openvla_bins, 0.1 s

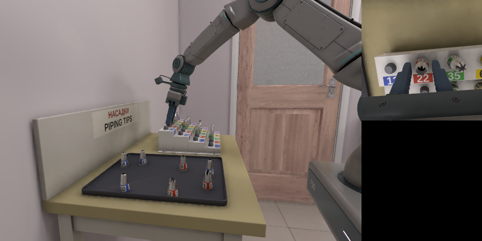R -45 1 815, -25 95 19, 18 -15 97, 33. Camera 233, -1 -99 -16

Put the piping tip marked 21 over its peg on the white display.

128 123 127 128 128 128 76
